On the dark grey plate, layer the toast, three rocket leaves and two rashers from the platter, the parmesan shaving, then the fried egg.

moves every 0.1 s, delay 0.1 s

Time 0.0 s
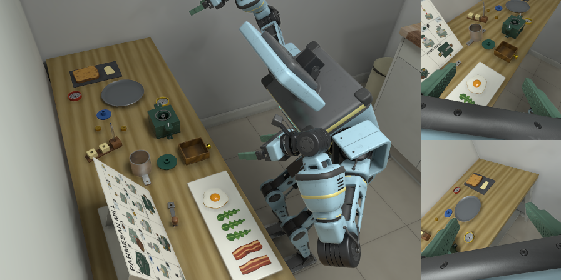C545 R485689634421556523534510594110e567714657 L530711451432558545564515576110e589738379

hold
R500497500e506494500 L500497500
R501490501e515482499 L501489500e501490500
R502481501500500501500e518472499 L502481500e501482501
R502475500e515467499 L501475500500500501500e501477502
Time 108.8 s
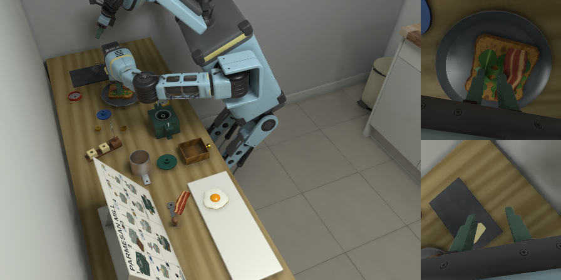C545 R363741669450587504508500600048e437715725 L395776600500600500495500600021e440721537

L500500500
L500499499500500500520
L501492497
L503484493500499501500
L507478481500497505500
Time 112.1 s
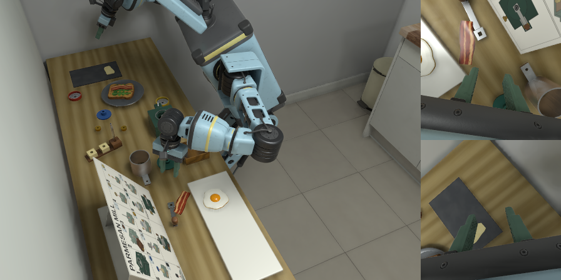C545 R363741669450587504508500600048e437715725 L465761461494599485408500539041e544713458

L523524471510492497500e517504505
L517518478508494498500e511501503
L512513486505496498500e505501501
L505506493502498499500e502501501
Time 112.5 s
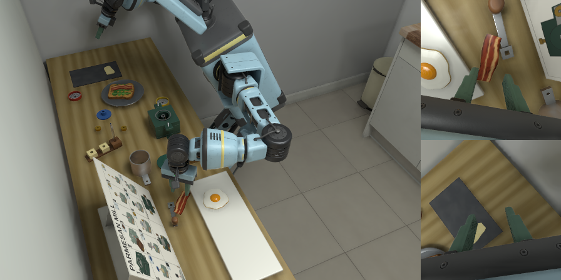C545 R363741669450587504508500600048e437715725 L475772449500600500404500528041e552715460

L501501498
hold
hold
L499507501500499500503
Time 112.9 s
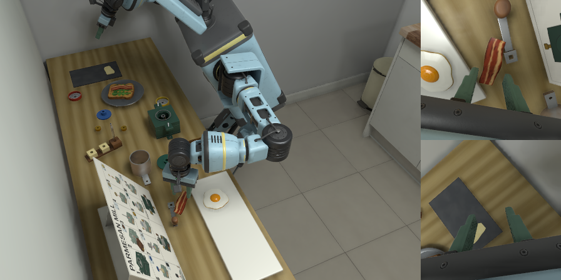C545 R363741669450587504508500600048e437715725 L475772449500600500404500527041e552716460

L499515502
L498520502
L498522502
L499518502
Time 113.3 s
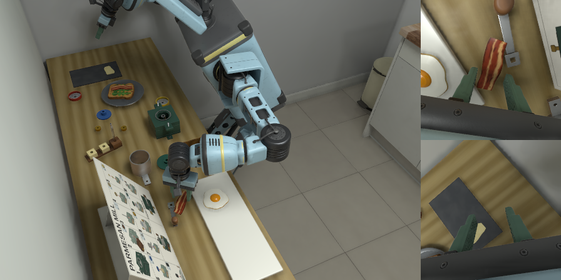C545 R363741669450587504508500600048e437715725 L475778449500600500404500526044e552716460

L500513501500499500500
L500510500
L500509500
L500508500
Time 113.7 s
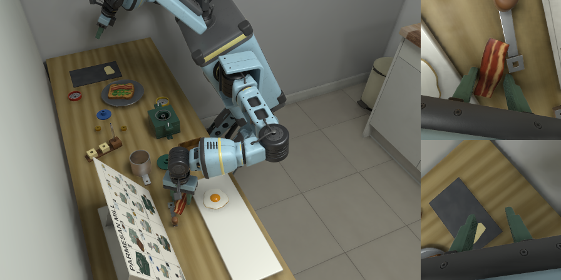C545 R363741669450587504508500600048e437715725 L475783450500600500403500526044e551716460

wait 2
L500506500
L500504500
L500502500
L500500500500500500500
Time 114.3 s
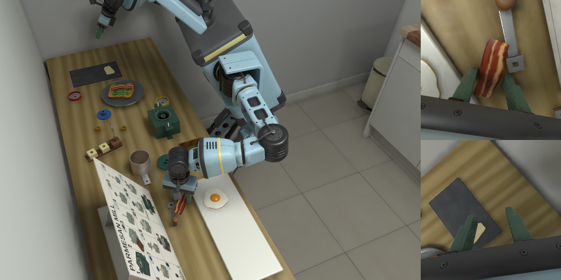C545 R363741669450587504508500600048e437715725 L475783450501600500403501526044e550716459

hold
hold
L500500500500500501481
hold
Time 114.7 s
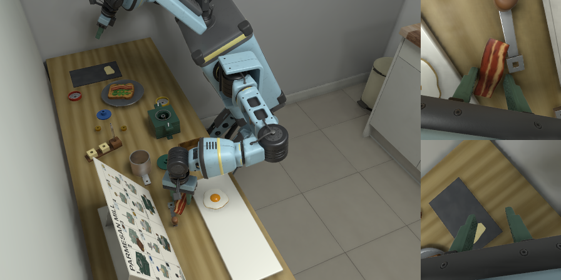C545 R363741669450587504508500600048e437715725 L475783450501600500403501526044e550716459

hold
hold
hold
hold
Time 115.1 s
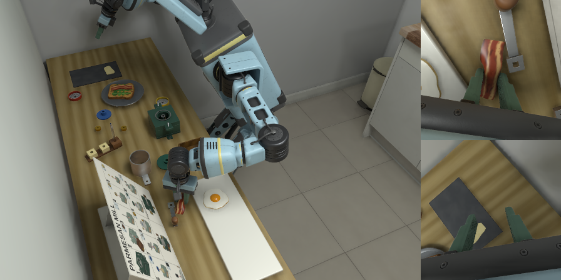C545 R363741669450587504508500600048e437715725 L475783450500600500403500526025e551715460

hold
hold
L500501500
hold
hold
L500501500500500500494
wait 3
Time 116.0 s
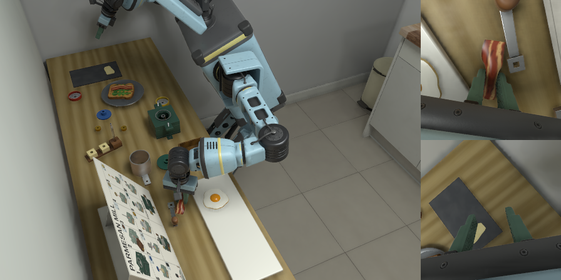C545 R363741669450587504508500600048e437715725 L475783450501600500403501526019e551715460

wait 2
L499495500
L499489500
L500481500
L500475501
L497475506
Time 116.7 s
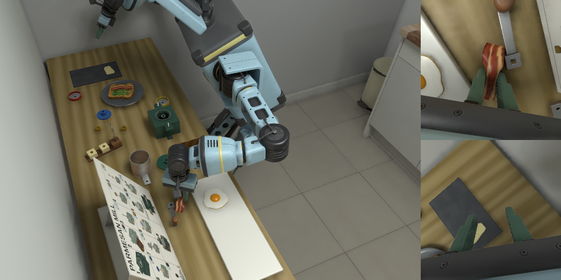C545 R363741669450587504508500600048e437715725 L475777450500600500403500526019e551715460

L494479512
L494487513
L495494510
L497498506
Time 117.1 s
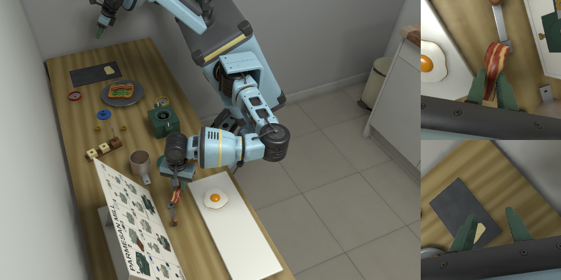C545 R363741669450587504508500600048e437715725 L473769454500600500403500526019e550715459

hold
hold
hold
hold
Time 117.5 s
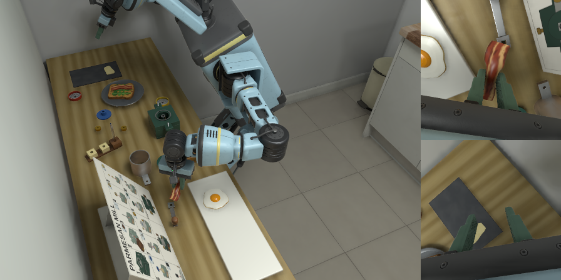C545 R363741669450587504508500600048e437715725 L472769455500600500403500526019e549715459

hold
hold
hold
hold
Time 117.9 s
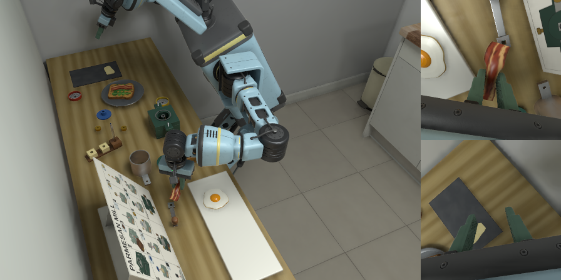C545 R363741669450587504508500600048e437715725 L472769455500600500403500526019e549715459

hold
hold
hold
hold
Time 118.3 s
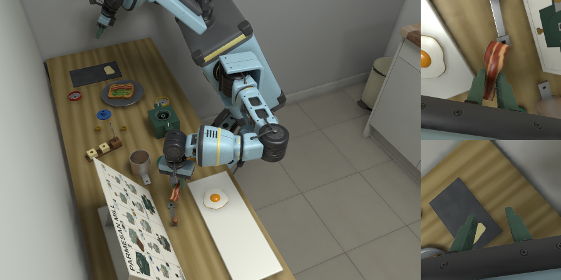C545 R363741669450587504508500600048e437715725 L472769455500600500403500526019e549715459

L497495506500502500500
L493489514500504500500
L488482523500506500500
L484476530500507499500
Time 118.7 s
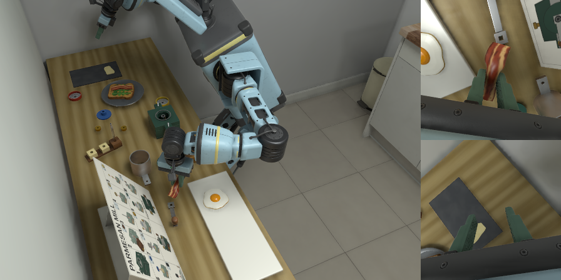C545 R363741669450587504508500600048e437715725 L471767458500600500404500528019e548714459

L482472535500508499500
L481471537500509500500
L480473538500510500500
Re500500501 L480476540500510500500e464489496
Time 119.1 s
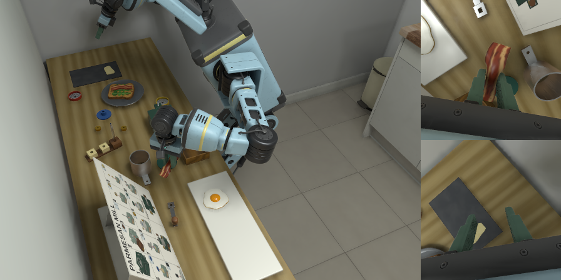C545 R363741669450587504508500600048e437715725 L463755472501600500408501540019e537713456

L478482542500511500500e461486498
L477488543500511500500
L476495545501511500500
L476499546501511500500
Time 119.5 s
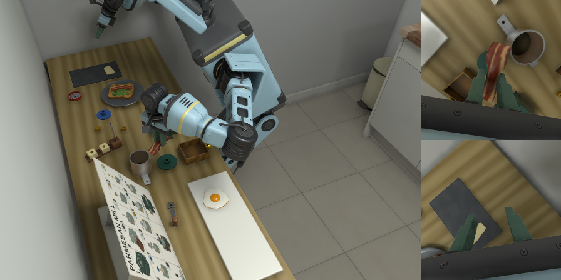C545 R363741669450587504508500600048e437715725 L452747493501600499417501555019e515707456

L476500546501512500500
L476500546501512500500e452490512
L476500546501511500500e452491516
L476500545500511501500e453492520
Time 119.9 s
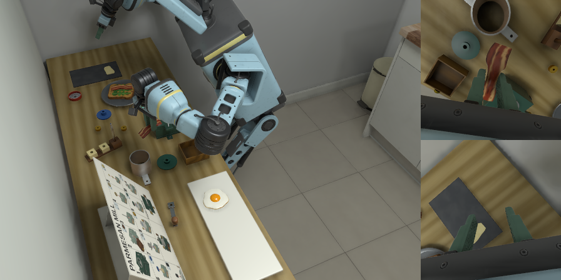C545 R363741669450587504508500600048e437715725 L441746513501600500428501569019e494704461

L476500545500512501500e454493523
L476499546501512500500e455493526
L476500546501511500500
L476500546500511500500
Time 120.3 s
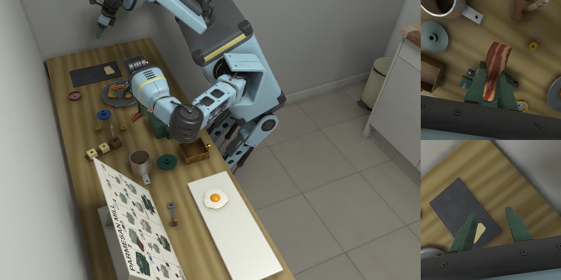C545 R363741669450587504508500600048e437715725 L431747533501600500441501581019e474701473

L476501546500511501500
L476503546501511501500
L476507545501512500500
L477510544501512500500
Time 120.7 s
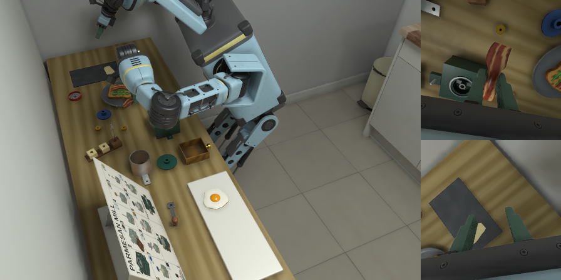C545 R363741669450587504508500600048e437715725 L421748553500600500455500589019e458701489

L477514543500511500500
L477517543500510501500
L478519543501510501500e479507541
L478520543501510500500
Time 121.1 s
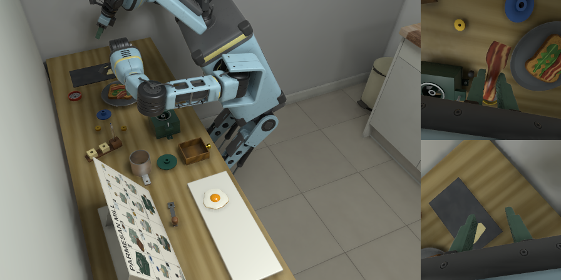C545 R363741669450587504508500600048e437715725 L411754572500600500471501596019e447704507

L477519543501511500500
L477520542500511501500
L478520540500510501500
L480521537501509501500
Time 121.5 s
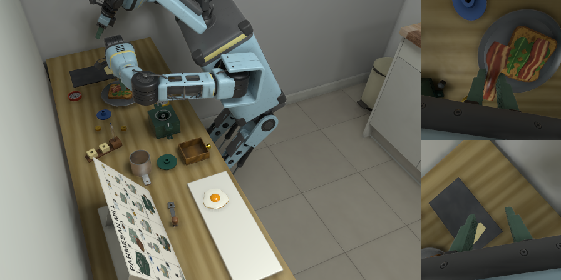C545 R363741669450587504508500600048e437715725 L401763590500600500487501599019e441709527

L486525526501506500500
L492527513500503500500
L496524504
L499517501
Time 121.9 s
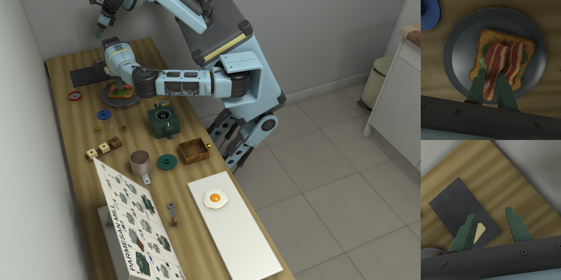C545 R363741669450587504508500600048e437715725 L396773600501600500494500600019e440715537

L500509500
hold
hold
hold
L500500500500500500540
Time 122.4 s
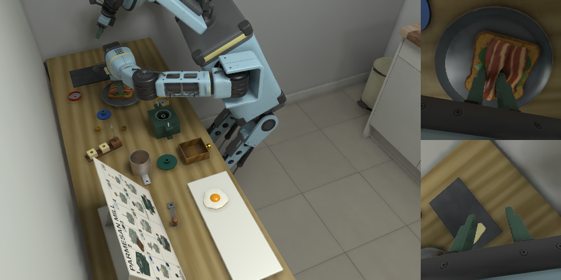C545 R363741669450587504508500600048e437715725 L396776600500600500494500600019e440716537

L500500500500500500540
L500499500500500500540
L500499500500500500540
L500500500500500500540
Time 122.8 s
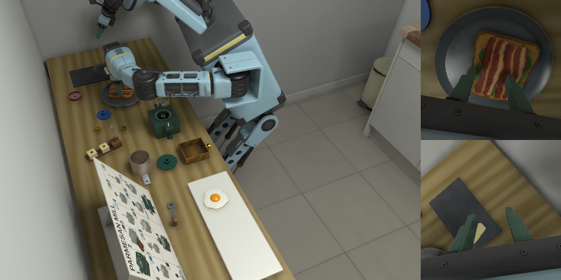C545 R363741669450587504508500600048e437715725 L396776600500600500494500600056e440716537

L500500500500500500533
hold
hold
L500499499
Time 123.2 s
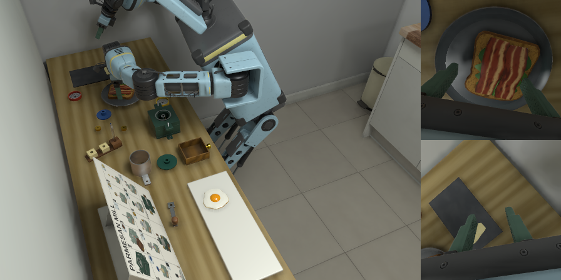C545 R363741669450587504508500600048e437715725 L396776600500600500494500600104e440716537

L501492498
L503485494500500501500
L507479482500498504500
L512478468499496508500
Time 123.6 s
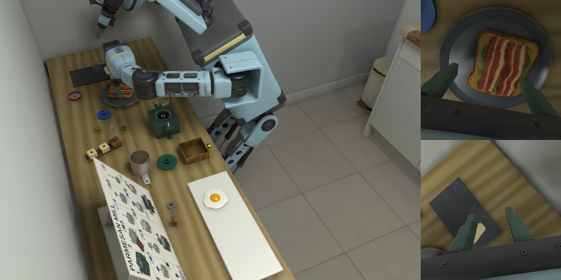C545 R363741669450587504508500600048e437715725 L396773599500600500494500600104e440714535

L514479457499495511500
L516482453499494511500
L517482452498493511500
L517482453498493511500
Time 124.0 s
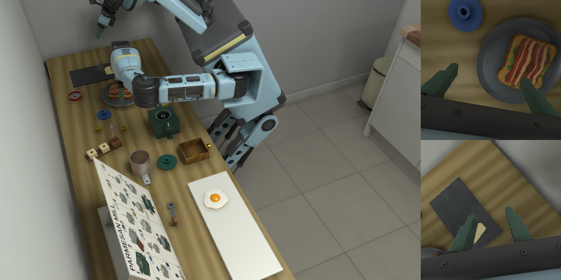C545 R363741669450587504508500600048e437715725 L403763580483599498486500599104e446706508

L518483453498493511500e525483454
L519484452497493510500
L519484452497494509500
L519484452497494508500
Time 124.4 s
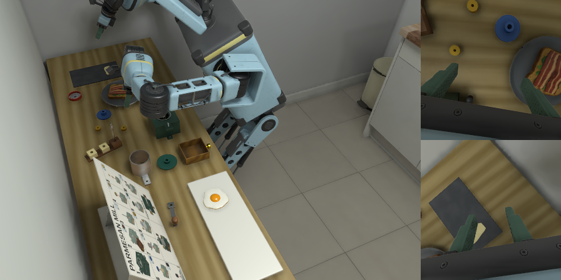C545 R363741669450587504508500600048e437715725 L410757562469595493477500597104e455701493

L519486451497493508500
R500501499500501500500 L519489451497493507500e538494465
R502505496500505500500 L519494450497493506500e541498466
R504510492500510500500 L519498450498493505500e544503468
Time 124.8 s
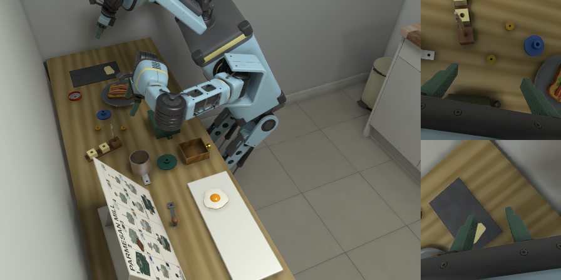C545 R363741669450587505509500600048e436715724 L419750538458590485467500594104e475698473

R506518486501517500500 L519501449498493503500
R509523482501523500500 L519500449498493502500
R510526479500526500500 L519500449499493502500
R510527479500527500500 L519500449500493501500
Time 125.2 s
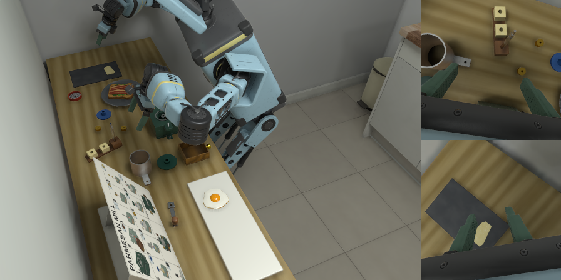C545 R366749662453587518536500593048e428719717 L428750516455587479457500590104e497703460

R511527479501528499500 L520500450500493499500e554509485
R511527479501528499500e477509468 L523501451500493498500e552508490
R511527479500527500500e480501470 L527500454501492497500
R510525480500525500500e482497471 L531501456502492496500
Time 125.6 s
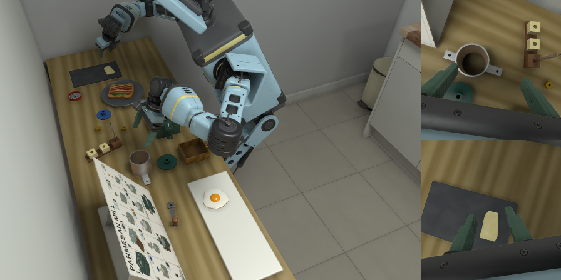C545 R370761653465587535570499571048e418723703 L437750494459588475448500585104e520707455

R508518485500519500500e487494478 L536503460503493495500
R505512490500513500500e491495483 L540507464504493494500
R503506495500507500500e496497492 L542511468504493494500
L543515471504493493500
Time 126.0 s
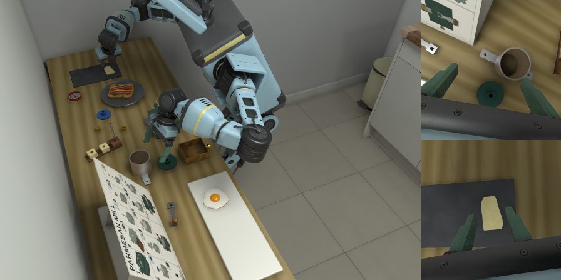C545 R373768647475587543586499551048e414721696 L454752477468592476439499579104e543714457

L545517474505494492500
L545517475506494492500
L545517475507493492500
L545516475507493492500e537513519
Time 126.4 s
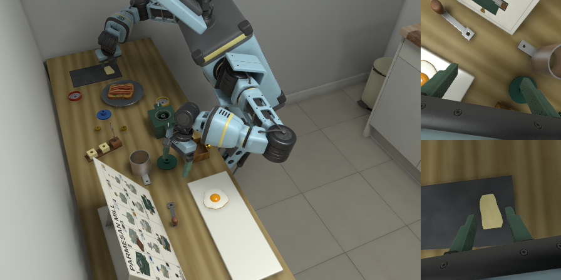C545 R373769647475587543586499550048e414721696 L471758467479596481433500574104e557718462

L546516476507494492500e534513520
L546516478508494492500e528509519
L544516480508494492500e524503517
L540514482507495493500e519503515
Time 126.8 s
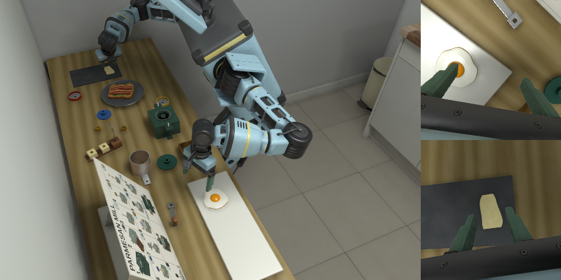C545 R373768647475587543586500550048e414721696 L491766457492599491426500567104e571723471

L530509486505496495500
L519506491503497497500
L509504496502499498500
L503501499
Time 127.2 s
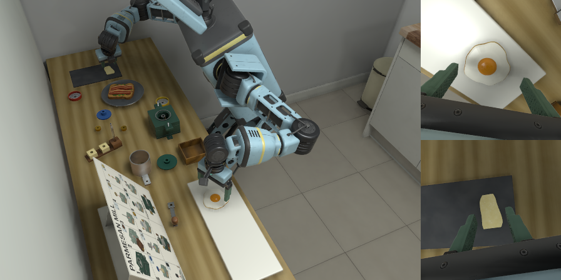C545 R373768647475587543586500550048e414721696 L505771451500600500422500562104e578724476

hold
hold
R498506502500499500500e501495503
R495512505500498500500e501493503
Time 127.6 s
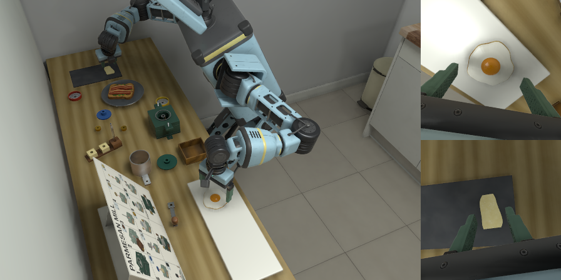C545 R373769647475587543586500551048e414720696 L505771451500600500422500563104e578724476

R494516507500497500500
R494518507500497500500
R496516505
R498512502
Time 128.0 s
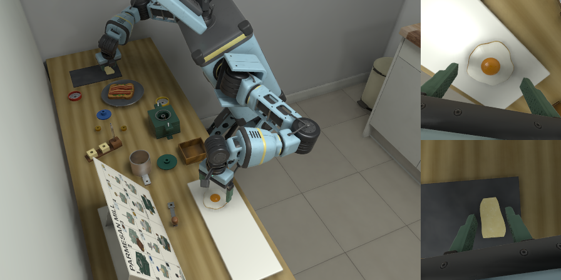C545 R371776650474587542584499554048e415721697 L505771451500600500422500563104e578724476

R499510501
R500509500
R500510500
hold
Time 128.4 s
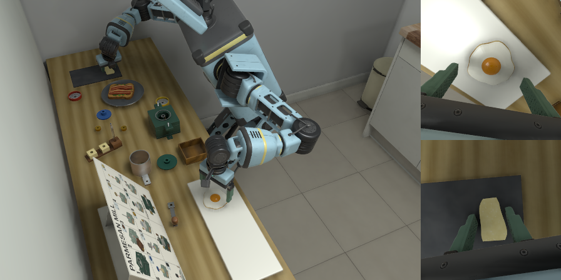C545 R370778650472586543584501554048e415722698 L505771451500600500422500563104e578723476

hold
R500507501
R500505501
R500502500499500499500
R500500500
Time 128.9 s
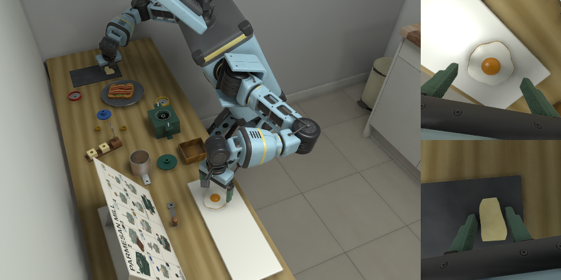C545 R370778650472586542584500554048e415722698 L505771451500600500422500563104e578724476

hold
hold
R500500500500500500479
hold
hold
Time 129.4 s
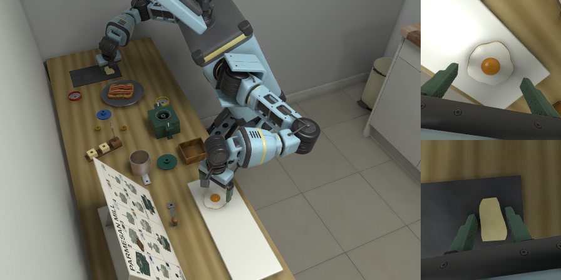C545 R370778650473587542584501554034e415722698 L505771451500600500422500563104e578724476

hold
hold
hold
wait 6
R500493500
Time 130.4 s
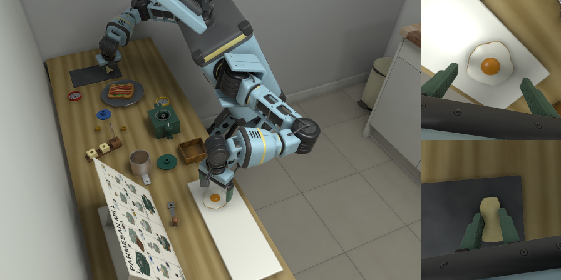C545 R370778650473587542584500554027e415722698 L505771451500600500422500563104e578724476

R500484499
R502475496
R504472492e497481496
R506479487e495478491
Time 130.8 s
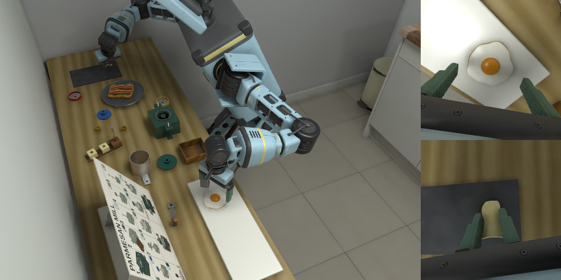C545 R371768648473587542584501554027e415717697 L505770451500600500422500563104e578724476

R507490486e495483490
R505498491e497492494
hold
hold
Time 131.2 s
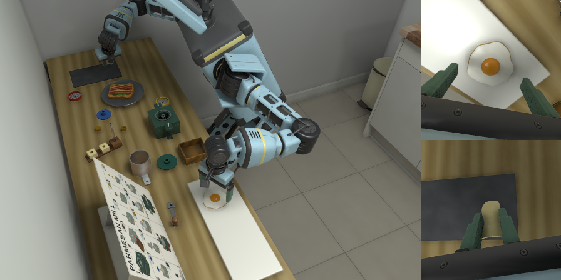C545 R373766644473587542584500554027e413713695 L505771451500600500422500563104e578724476

hold
R504500492500496500500
R509500483500491500500
R514500471500486500500
R519500462500481499500
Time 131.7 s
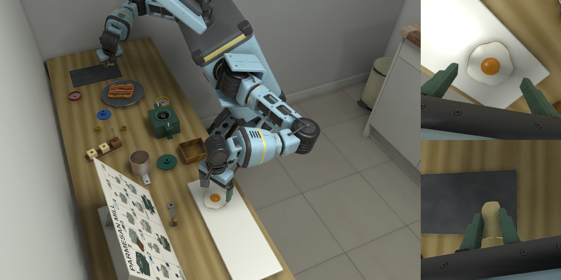C545 R375766641470587540581501559027e413713693 L505771451500600500422500563104e578724476

R521500456500479499500e492497478
R522500455500478500500e492496476
R522500455500477500500e492497474
R522502456500478499500
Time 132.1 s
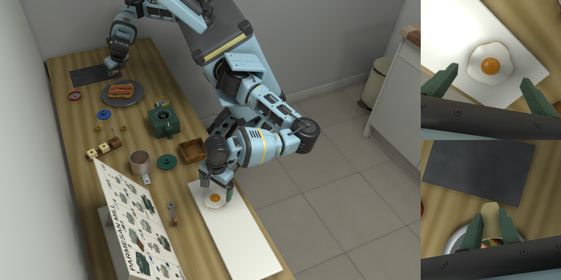C545 R385766621458586528556500583027e408712681 L505771451500600500422500563104e578724476

R519506461500481500500
R516512469499485500500
R509516483499491500500
R503514495
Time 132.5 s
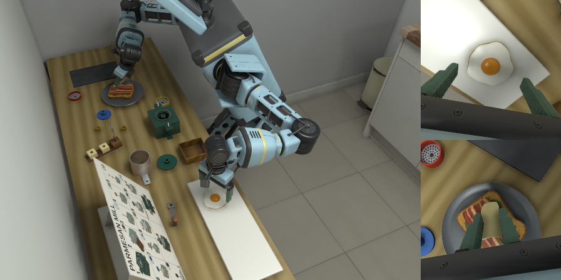C545 R393769605453587516532500595027e406714672 L505771451500600500422500563104e578724476

R501509500
R500503500
hold
hold
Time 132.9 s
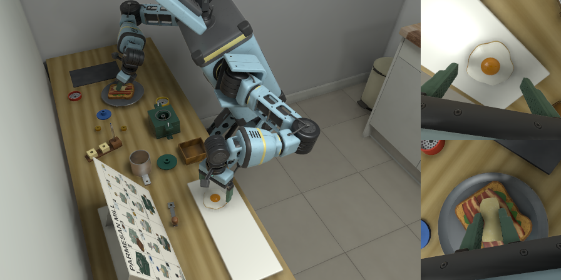C545 R393772605452586516531500595027e406716672 L505771451500600500422500563104e578724476

R500500500500500500518
hold
hold
hold
